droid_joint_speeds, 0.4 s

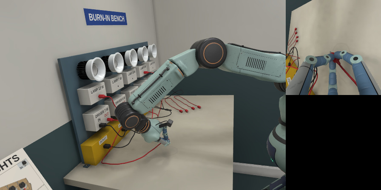R joints -32 54 63 -29 95 -27, 454 175 870, -27 -67 -70, 26 65 -72, 4, tips 0 -6 143, 11 4 145, -12 5 145. Torso joints 229. Base. Camera 180 926 1298, 41 -87 -27, -91 -39 -13

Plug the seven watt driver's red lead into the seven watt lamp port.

[-0.01, -0.39, 0.36, -0.35, -0.28, -0.44, 0.89, 0.000, 0.000, 0.000, -0.003, 0.001, -0.002, 0.003, 0.003, -0.002, 0.000, 0.000, 0.000, 0.000]
